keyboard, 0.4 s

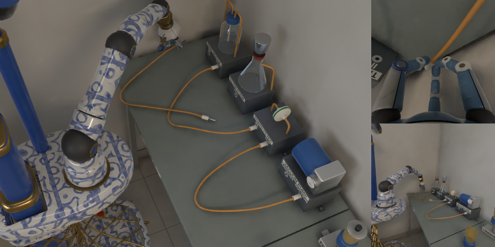R 12 1379 1378, 25 94 21, -63 -1 78, 8, tips 0 -16 146, 8 7 143, -3 9 143. Base. Camera 1440, 3 82 57, 100 -4 0

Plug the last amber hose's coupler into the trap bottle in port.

> x3 B -1 6 0.0
